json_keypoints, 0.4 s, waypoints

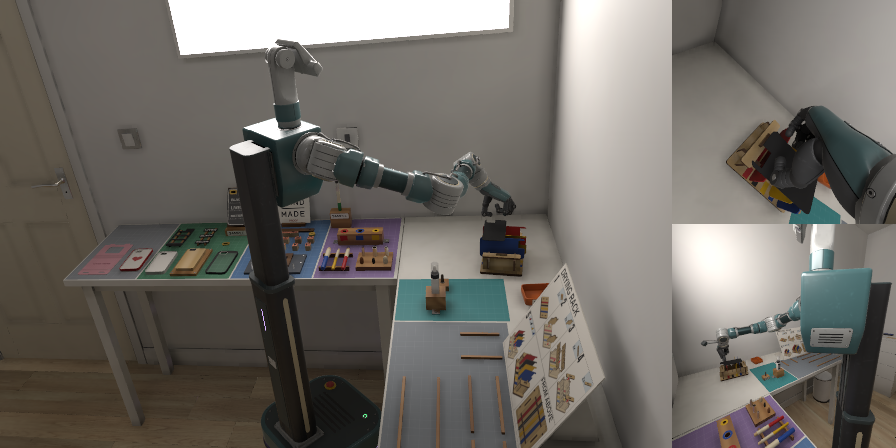R 653 -283 133, -8 -6 -100, 74 -67 -2, 21, tips 17 22 107, 17 72 107, 6 43 74, -10 40 66, -21 39 60. Base. Camera -796 -1478 1115, 49 74 -46, 80 -59 -11
{"arm": {"points": [662.1, -276.9, 252.7, 637.5, -269.9, 133.7, 667.6, -297.1, 132.8], "thumb": [16.5, 21.9, 106.6], "index": [17.0, 71.6, 107.4], "middle": [6.2, 43.2, 74.1], "ring": [-9.8, 39.9, 65.8], "little": [-21.1, 39.3, 59.7]}, "base": [0.0, 0.0, 0.000]}

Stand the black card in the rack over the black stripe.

{"arm": {"points": [646.3, -228.0, 256.9, 597.0, -261.1, 150.9, 632.0, -274.3, 145.5], "thumb": [16.5, 23.3, 106.5], "index": [16.8, 68.5, 108.1], "middle": [6.2, 43.4, 73.7], "ring": [-9.9, 39.8, 65.7], "little": [-21.1, 38.3, 59.6]}, "base": [0.4, -0.7, 0.001]}
